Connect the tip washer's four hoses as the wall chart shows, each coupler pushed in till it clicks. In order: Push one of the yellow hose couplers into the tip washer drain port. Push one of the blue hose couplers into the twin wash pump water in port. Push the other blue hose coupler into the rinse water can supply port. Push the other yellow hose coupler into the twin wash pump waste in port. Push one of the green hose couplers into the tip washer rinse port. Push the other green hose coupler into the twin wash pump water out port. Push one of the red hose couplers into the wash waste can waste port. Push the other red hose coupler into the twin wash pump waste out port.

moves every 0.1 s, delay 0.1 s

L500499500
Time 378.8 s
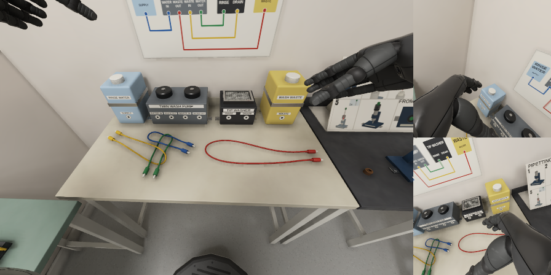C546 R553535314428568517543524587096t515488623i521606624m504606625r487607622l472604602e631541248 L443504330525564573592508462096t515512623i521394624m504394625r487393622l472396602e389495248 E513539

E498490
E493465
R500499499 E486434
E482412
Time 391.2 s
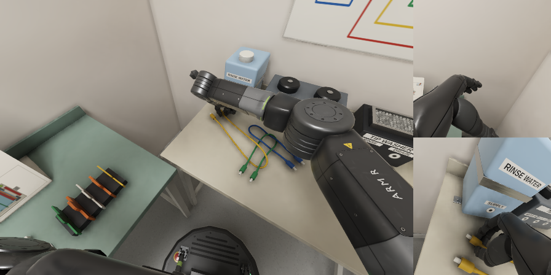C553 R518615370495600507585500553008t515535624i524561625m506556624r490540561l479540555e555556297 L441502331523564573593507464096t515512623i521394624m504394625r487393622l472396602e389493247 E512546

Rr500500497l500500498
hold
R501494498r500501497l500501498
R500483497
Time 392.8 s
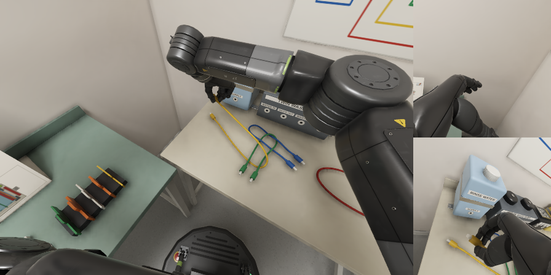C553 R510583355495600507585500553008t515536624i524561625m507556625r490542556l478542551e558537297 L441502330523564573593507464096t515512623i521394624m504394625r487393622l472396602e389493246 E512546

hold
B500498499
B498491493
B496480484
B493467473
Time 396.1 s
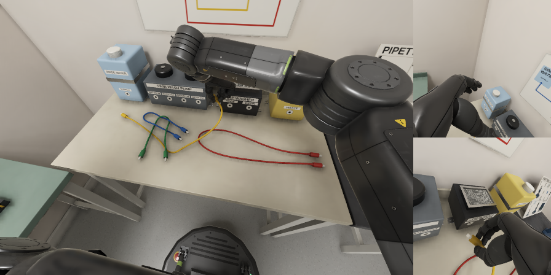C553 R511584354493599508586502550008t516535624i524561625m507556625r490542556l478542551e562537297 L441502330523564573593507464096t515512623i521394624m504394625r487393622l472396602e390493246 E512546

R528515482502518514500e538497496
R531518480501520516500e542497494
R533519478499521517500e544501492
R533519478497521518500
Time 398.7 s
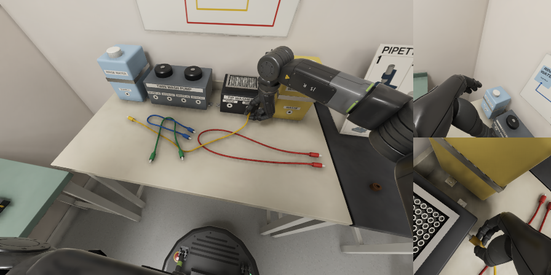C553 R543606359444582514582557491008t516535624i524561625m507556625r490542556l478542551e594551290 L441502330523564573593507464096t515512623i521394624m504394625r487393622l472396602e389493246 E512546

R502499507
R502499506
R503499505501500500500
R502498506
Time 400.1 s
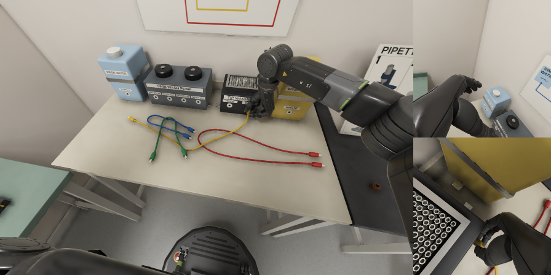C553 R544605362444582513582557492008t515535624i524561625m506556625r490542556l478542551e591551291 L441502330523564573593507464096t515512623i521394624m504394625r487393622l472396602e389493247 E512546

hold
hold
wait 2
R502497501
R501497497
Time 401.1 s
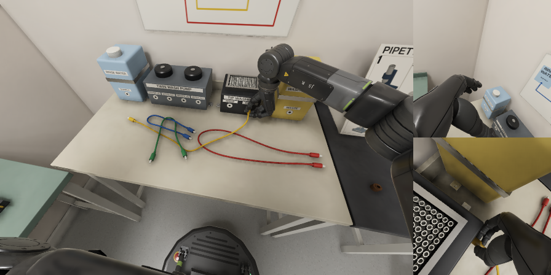C553 R543605359445582515581557487008t516536624i524561625m507556625r490542556l478542551e594550289 L441502330523564573593507464096t515512623i521394624m504394625r487393622l472396602e389493246 E512546

R499499487497507501500
R500500492497505501500
R500500496
hold
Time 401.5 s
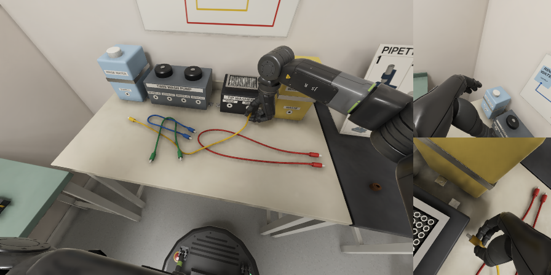C553 R543605355445582516579557478008t516536624i524561625m507556625r490542556l478542551e595551289 L441502330523564573593507464096t515512623i521394624m504394625r487393622l472396602e389493247 E512546

hold
hold
R501500502503495500500
R501501506505491499500
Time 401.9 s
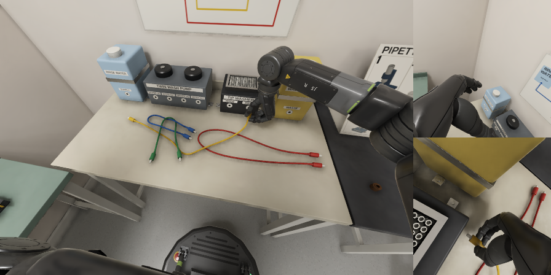C553 R543605355445582516579557480008t516536624i524561625m507556625r490542556l478542551e595551289 L441502330523564573593507464096t515512623i521394624m504394625r487393622l472396602e389493246 E512546

R502501508506489499500
R502500508505492499500
R502499508
R502499508501498500500
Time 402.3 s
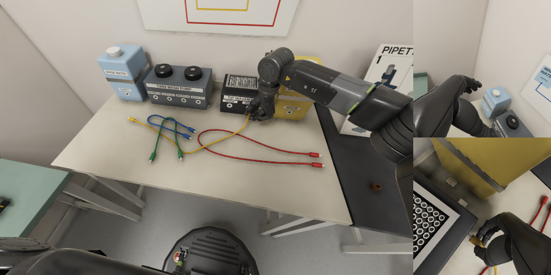C553 R543606359444582515582557492008t516536624i524561625m507556625r490542556l478542551e595551289 L441502330523564573593507464096t515512623i521394624m504394625r487393622l472396602e389493246 E512546

R502499507
R502499506
R502499505
R502498506
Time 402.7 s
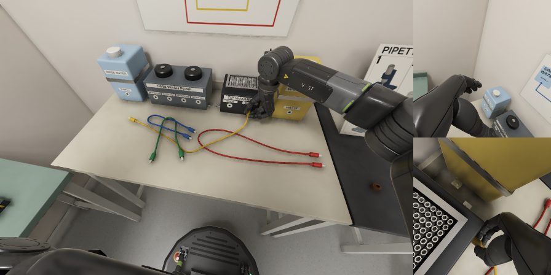C553 R543606361444582514582557493008t515536624i524561625m506556625r490542556l478542551e593551290 L441502330523564573593507464096t515512623i521394624m504394625r487393622l472396602e389493247 E512546

hold
hold
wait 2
R502497504
hold
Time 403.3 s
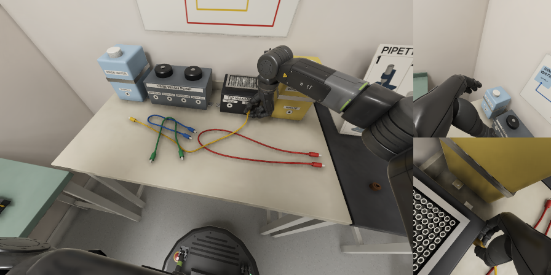C553 R543606362444582514582557492008t515536624i524561625m506556625r490542556l478542551e592551291 L441502330523564573593507464096t515512623i521394624m504394625r487393622l472396602e389493247 E512546

R503496505
R503496506
hold
hold
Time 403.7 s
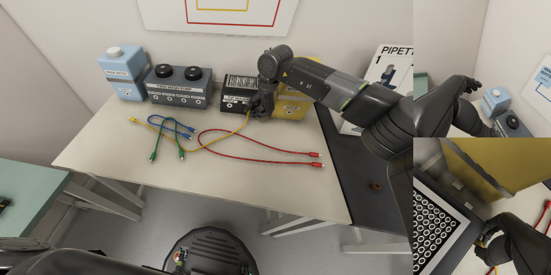C553 R544606363444582513582557492008t515536624i523561625m506556625r490542556l478542551e591551291 L441502330523564573593507464096t515512623i521394624m504394625r487393622l472396602e389493247 E512546

hold
R503496507t504531486i498484494m499484492r500501500
R503496510t504531485i497483494m499484491
R503495512t504532485
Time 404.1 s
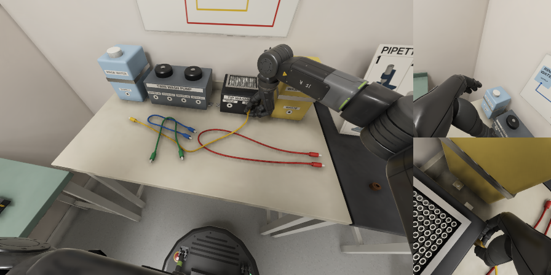C553 R544606363444582513582557492008t516536624i524561625m509556625r490543556l478542551e591551292 L441501330523564573593507464096t515512623i521394624m504394625r487393622l472396602e389493247 E512546

R503495513
R502495514
R502495515
R502495515
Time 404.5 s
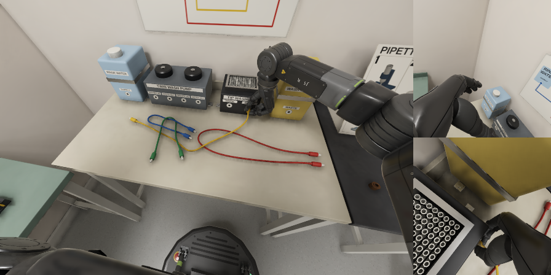C553 R544606365444582512582557492007t515536624i522561625m507556625r490543556l478542551e588551293 L441501330523564574593508464096t515512623i521394624m504394625r487393622l472396602e389493248 E512546

hold
hold
R502497507
R501498500
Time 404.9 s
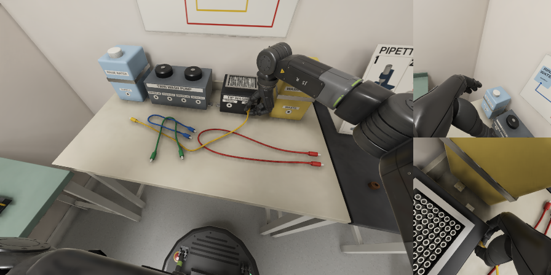C553 R544606365444582512582557492007t515536624i522561625m507556625r490543556l478542551e588551294 L441501331523564574593508464096t515512623i521394624m504394625r487393622l472396602e389493248 E512546

R500499496
R499500494
R499500495
hold
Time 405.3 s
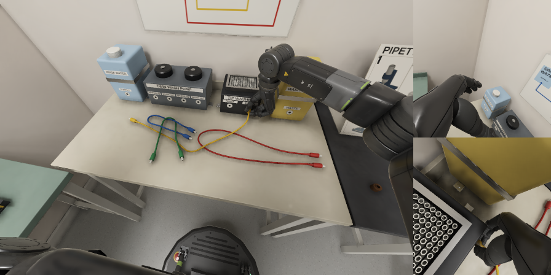C553 R544606362444582514582557492007t517536624i523561625m508555625r490543556l478542551e592551290 L441502330523564573593507464096t515512623i521394624m504394625r487393622l472396602e389493246 E512546

hold
hold
Lr500502500
Li501500500m501500500r500520501l501508504
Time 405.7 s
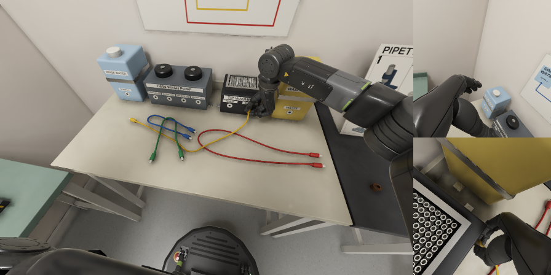C553 R544606362444582515582557493007t517536624i523561625m509555625r490543556l478542551e592551290 L441502330523564573593507464096t515512623i521394624m504394625r487394622l472396602e389493246 E512546

Li502500500r501551487l503537506
Li502500500m502500500r502562458l507561486
Lr502542447l506554460
Lr502516462l505527456
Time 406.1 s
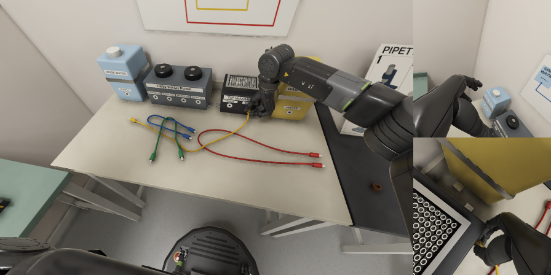C553 R544606362444582515582557493007t517536624i523561625m509555625r490543556l478542551e592551290 L441502330523564573593507464096t515512623i523394624m506394625r489459584l478457590e389493246 E512546

Lr501502486l501504474
Lr500500498l500500491
R501499499500500500500 Lr500500498
Ll500500498
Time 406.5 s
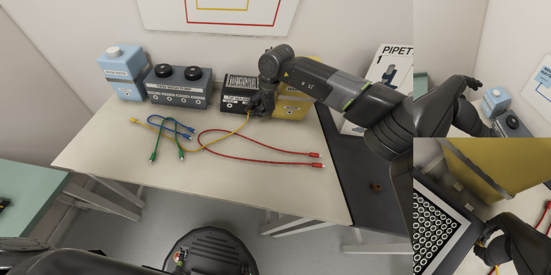C553 R544606362444582515582557493007t517536624i523561625m509555625r490543556l478542551e592551290 L441502330523564573593507464096t515512623i523394624m506394625r490460569l479462563e389493246 E512546

Lr500500498l500500498
Lr500500498
Rm496484492 Lt500498500i501505501m500502500r500499498l500499498
Rt501526489i499487495m497488494r500500501l501499501 Lt500493501i501510501m500507500
Rt499508496i500497498m497499497r500500504l501499503 Lt500489501i500514501m500512500
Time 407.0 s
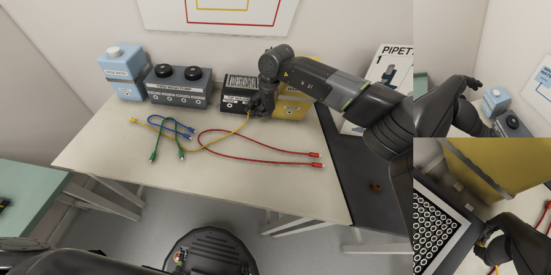C553 R544606362444582514582557493007t517535624i523560625m510555625r490543556l478542551e592551290 L441502330523564573593507464096t515511623i524398625m506395625r490460567l479461561e389493246 E512546

Rt498493500i500506500m497511500r500498509l501497506 Lt500486501i500512500m500512500
Rt498489500i500508500m499513500r500498507l500498505 Lt500488500i500511500m500512500
R501498498t498488501i501508500m499513501 Lt500489500i500511500m500512500
Rt499493501i501504500m499505501r500500502l500500502 Lt500488500i500512500m500512500
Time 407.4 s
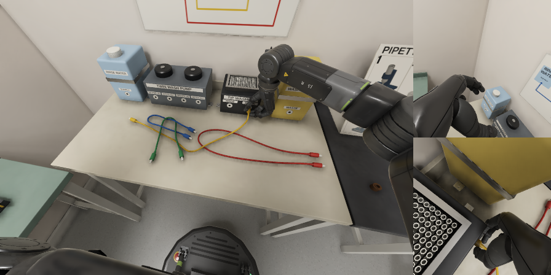C553 R544606362444582515582557493023t515528624i523567625m507566625r490541564l478539557e592551290 L441502330523564573593507464068t515495624i524414626m506410625r490460566l478461560e389493246 E512546

Rt500498500i500501500r500500502 Lt500487500i500512500m500512500
Rt500501500m500499500l501500502 Lt500489500i500512500m500512500
Lt500490500i500506500m500512500
Lt500492500i500504500m500505500
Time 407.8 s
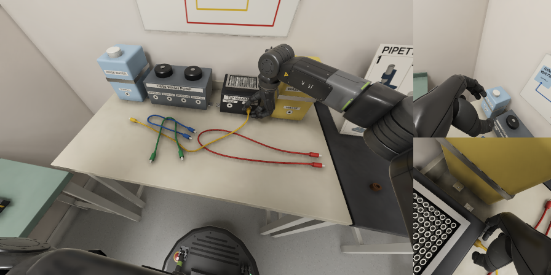C553 R544605362444582515582557493030t515524624i524569625m506569625r490541566l479539559e592551290 L441502330523564573593507464039t515481624i524429626m506426625r490460566l478461560e389493246 E512546

Rl500500501 Lt500497500i500502500m500504500
hold
Lt501486496i499508498m500509497r500500498l500500498
Lt500498500i500500499m500501500r500501500l500500499
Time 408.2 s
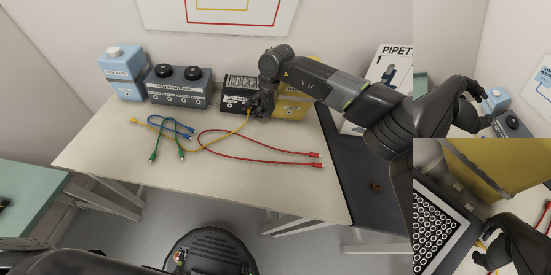C553 R544605362444582515582557493029t515525624i524569625m506569625r490541566l478539560e592551290 L441502330523564573593507464030t515476624i524432626m506431625r490460566l478461560e389493246 E512546

R505492493 Li500498500r500500501
R511483485 Lr500500501
R523476475504499498500 Ll501500501
R533474467509497496500
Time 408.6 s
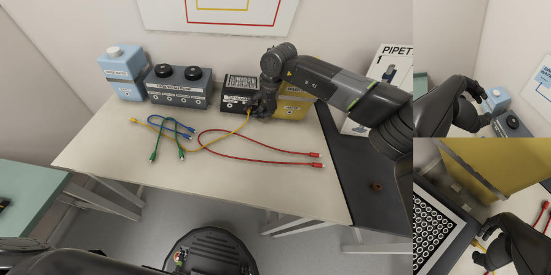C553 R546602359444582515582557493029t515525624i524569625m506569625r490541566l478539560e599548287 L441502330523564573593507464027t515474624i524431625m506432625r490460566l478461559e389493246 E512546

R542474462512496494500 Lt500501500
R546475460513496493500
R547474459513496493500
R547474458513495492500
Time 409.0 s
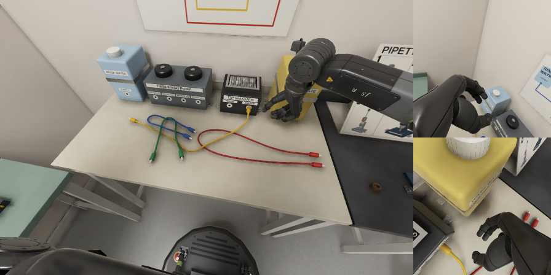C553 R562592346450583526586550505029t515525624i524569625m506569625r490541566l478539560e619544271 L441502330523564573593507464028t515475624i524431625m506432625r490460566l479461560e389493247 E512546

R548473458513495492500
R547474459513495492500
R547474459513496492500
R546474459512496491500
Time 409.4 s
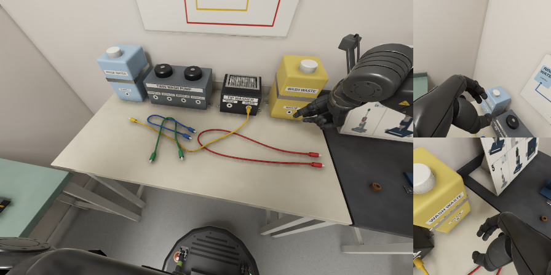C553 R581582331457582538590539519029t515525624i524569625m506569625r490541566l478539560e634542248 L441502331523564573593507464028t515475624i524431625m506432625r490460566l479461560e389493247 E512546

R546474460512496491500
R547474460512496490500
R545476461512496491500
R542477464511497491500
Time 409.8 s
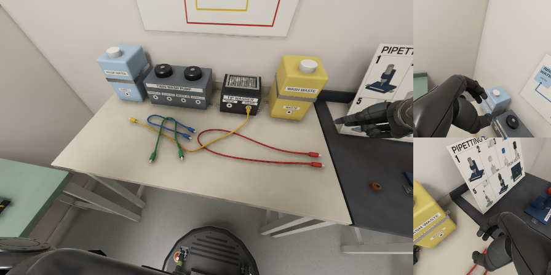C553 R599573316465579549593523529029t515525624i524569625m506569625r490541566l478539560e640544220 L441502331523564573593507464028t515475624i524431625m506432625r490460566l479461560e389493247 E512546

R536480470508498494500
R528484477505498496500
R517490486
hold
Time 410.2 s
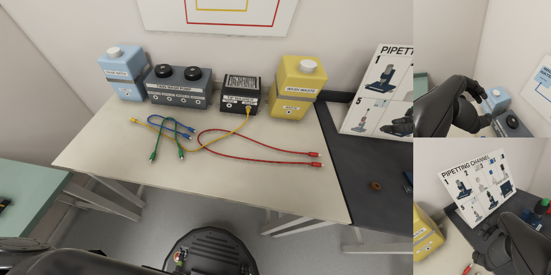C553 R613565305469576556593513534029t515525624i524569625m506569625r490541566l478539560e639547201 L441501330523564573593508464028t515475624i524431625m506432625r490460566l479461560e388493247 E512546

R501499500
hold
hold
hold
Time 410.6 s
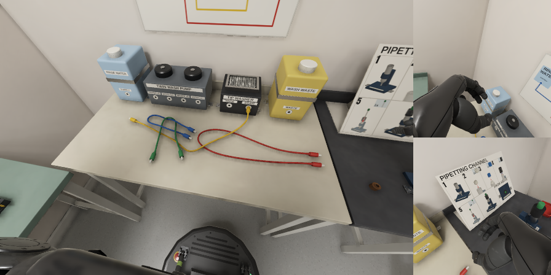C553 R614565304469576556593513534029t515525624i524569625m506569625r490541566l478539560e639547201 L441501330523564573593508464028t515475624i524431625m506432625r490460566l479461560e389493247 E512546

hold
R499500502
hold
R499500502
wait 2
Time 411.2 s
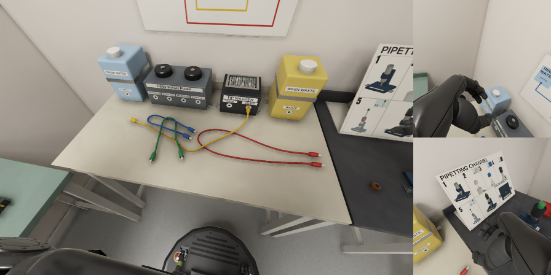C553 R613565305469577556593513534029t515525624i524569625m506569625r490541566l478539560e639547201 L441501330523564573593508464028t515475624i524431625m506432625r490460566l479461560e389493247 E512546

L499500501
L497501501
L493503502498501500500
L488506504497501499500e492508497
L482509505496502499500e489512495
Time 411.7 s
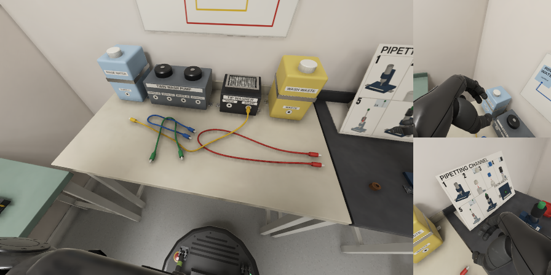C553 R613565305468576556593513534029t515525624i524569625m506569625r490541566l478539560e639547201 L439503331524565572593507463028t515475624i524431625m506432625r490460566l479461560e387495247 E512546

L477514507495503499500e486517494
L474518507493505499500e482523495
L472523509492507498500e481527496
L472528510492509498500e479532496
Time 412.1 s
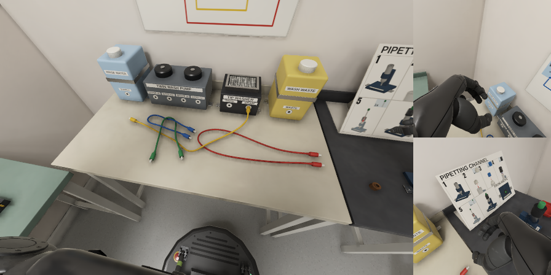C553 R613565305468576556593513534029t515525624i524569625m506569625r490541566l478539560e639547201 L430509333530570565590502457028t515475624i524431625m506432625r490460566l479461560e381503245 E512546

L473533512491510498500e479536498
L475539513491513498500e480540502
L480543515491515498500e481543505
L486547516492517499500e484546509
